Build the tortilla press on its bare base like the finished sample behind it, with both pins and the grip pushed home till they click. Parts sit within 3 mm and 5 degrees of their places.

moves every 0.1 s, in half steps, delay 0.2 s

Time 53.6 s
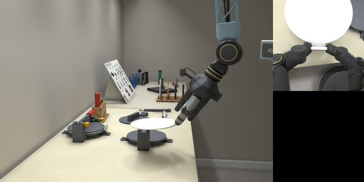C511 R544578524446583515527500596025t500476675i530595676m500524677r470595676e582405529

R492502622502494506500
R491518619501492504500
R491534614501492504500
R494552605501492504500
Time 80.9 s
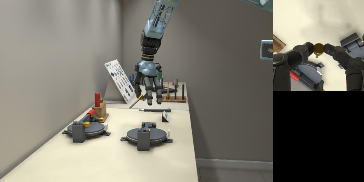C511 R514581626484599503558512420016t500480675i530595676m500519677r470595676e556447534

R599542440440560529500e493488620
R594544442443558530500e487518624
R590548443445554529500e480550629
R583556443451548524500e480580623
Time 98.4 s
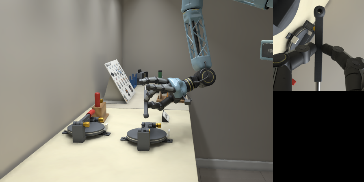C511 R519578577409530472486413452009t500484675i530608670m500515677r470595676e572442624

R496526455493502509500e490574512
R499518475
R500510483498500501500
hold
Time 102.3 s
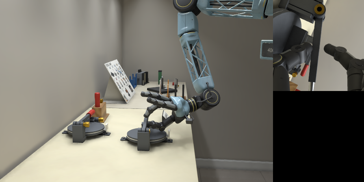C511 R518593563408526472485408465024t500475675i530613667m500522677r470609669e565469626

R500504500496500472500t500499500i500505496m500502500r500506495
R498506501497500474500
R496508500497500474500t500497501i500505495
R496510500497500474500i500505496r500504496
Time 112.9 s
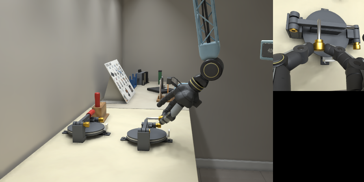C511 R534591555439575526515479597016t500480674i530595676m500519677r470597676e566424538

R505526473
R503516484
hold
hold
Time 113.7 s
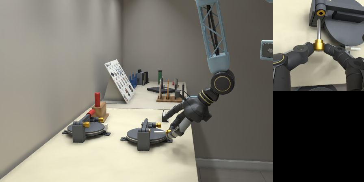C511 R539600542439575526516479597016t500480674i530595676m500519677r470597676e564433526

R488498507501500502500
R489498504
R489500500t500530485m500451469r500499500
R487500500
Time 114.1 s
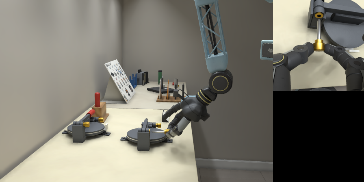C511 R537600543439575526516479596016t500480674i530595676m500519677r470597676e564433527

R486500503
R482498503r500498500
R477498502
R474498503
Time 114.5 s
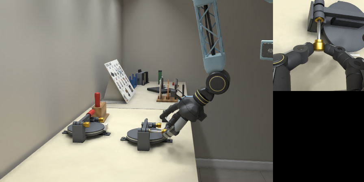C511 R534600543439575527516479596016t500480674i530595676m500519677r470596676e563433528

R470500505
R464500507
R460500506
R452496507t500531484m500452470
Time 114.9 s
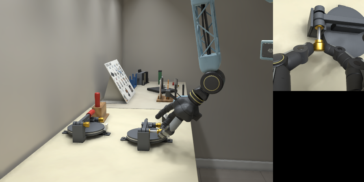C511 R530600544439575526516479596016t500480674i530595676m500519677r470594676e563432529

R456500508
R464500507
R476498505
hold
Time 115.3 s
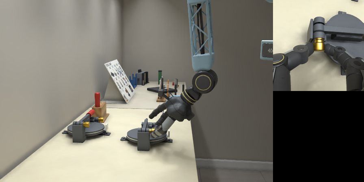C511 R523600545439575526516479596016t500480674i530595676m500519677r470594676e563432531

hold
R484498504
R493498503
R496500501
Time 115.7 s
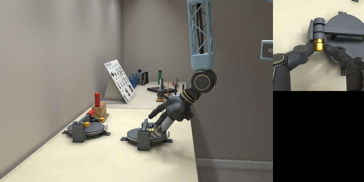C511 R523600545440575526516479596016t500480674i530595676m500519677r470594676e563432531

R501500502
R503500501
Rt500524489m500462480
Rt500508497m500486495
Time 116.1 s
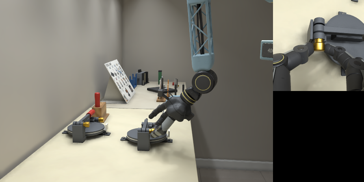C511 R523600545439575526516479596016t500480674i530595676m500519677r470594676e563432531

Rt500499500m500499500
Rm500501500
R500500500
Rt500500499
Rt500498500i500502499m500502500r500502499
Rt500494500i500511495m500505500r500511495
Rt500492501i500520489m500506500r500520489
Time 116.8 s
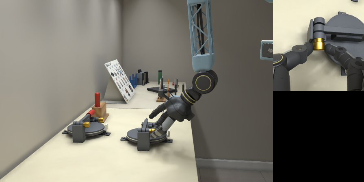C511 R524600545439575526516479596021t500477675i530595676m500522678r470594676e563432531

Rt500495501i500520488m500504500
Rt500498501i500516489r500515490
Ri500510492r500511492
Ri500506495r500509493
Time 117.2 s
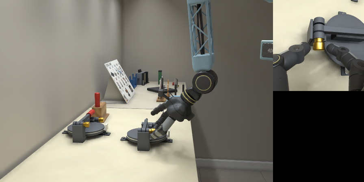C511 R524600545439575526516479596033t500471675i530615665m500527678r470613666e563432531

Ri500503497
Ri500504496r500503497
R502498499t500498500m500501500
R510492498i500504496
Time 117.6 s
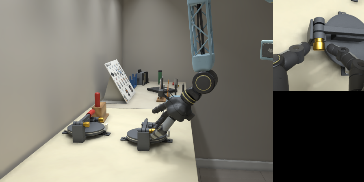C511 R524600545439575526516479596033t500471676i530622660m500527678r470623658e563432531

R519482499498500501500i500503497
R526462507497506503500
R525444523496512506500t500499500m500502500e524452508
R506436551495516508500t500499500i500503497
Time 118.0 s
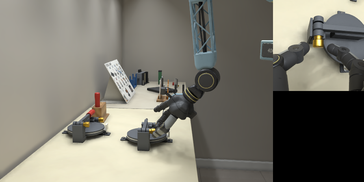C511 R526597544439574526516480597036t500469676i530620661m500528678r470624657e564430531

R484438577493520511500t500499500
R462450598494524513500i500503497
R447462605492526514500i500503497
R440474603492524514500i500503497
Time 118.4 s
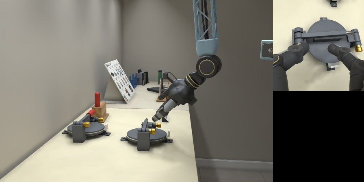C511 R525583560437571532533486593039t500468676i530619662m500530678r470624657e568418541

R439480606492524514500i500507494
R435486607494522513500
R432490604496520512500i500507493
R431494602496514508500i500503497
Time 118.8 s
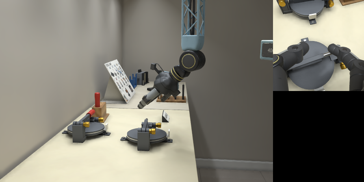C511 R513578580437567539548495587039t500468676i530620661m500530678r470624657e568416553

R432496604498508505500i500502498
R433496606i500503498
R429500603i500504496e493518556
R429502601i500502498e492524554
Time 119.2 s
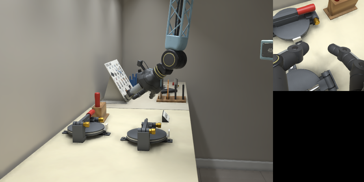C511 R498577603437565543556499583039t500468676i530622659m500530678r470624657e566419567

R428506599e491530557
R426508600e489534557
R426512598e486542554
R424516594e485548552
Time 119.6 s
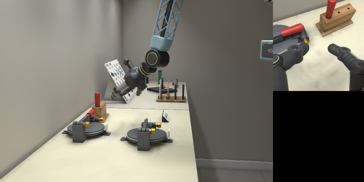C511 R482578624437565543556499583039t500468676i530625657m500530678r470624657e564424579

R428522587e484556549
R442522567e485550535
R460518542
R475510520
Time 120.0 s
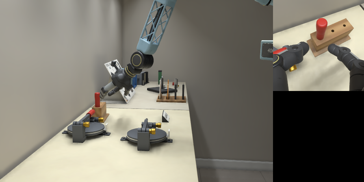C511 R466582645437565543556499583039t500468676i530625657m500530678r470624657e561434590

R488506509
hold
R500500500
hold
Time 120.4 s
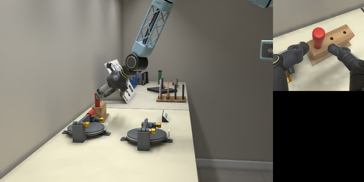C511 R462584649437565543556499583039t500468676i530625657m500530678r470624657e559440593

hold
R491504503
R481508507
R476512511
R475514514
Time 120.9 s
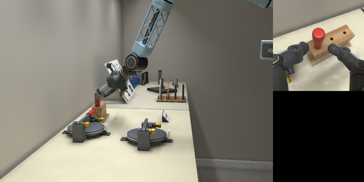C511 R461585649437565543556500583039t500468676i530625657m500530678r470624657e559441594

R480510514
R487508511
R493502505
hold
